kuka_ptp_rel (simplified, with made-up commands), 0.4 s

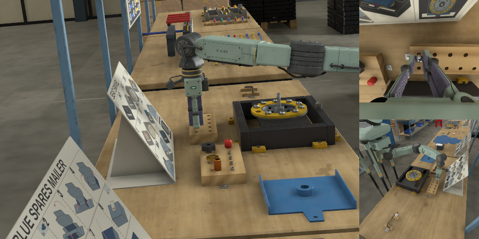R joints -28 101 91 62 80 94 -34, 869 -39 70, 0 0 -100, 0 -100 0, 18. Torso joints 618. Base. Camera 856 1699 614, 4 -96 -29, -100 -1 -9

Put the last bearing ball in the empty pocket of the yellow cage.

PTP_REL {A1 -10.06, A2 3.30, A3 -6.15, A4 21.84, A5 -3.78, A6 2.11, A7 -12.95}
GRIP(0.0)
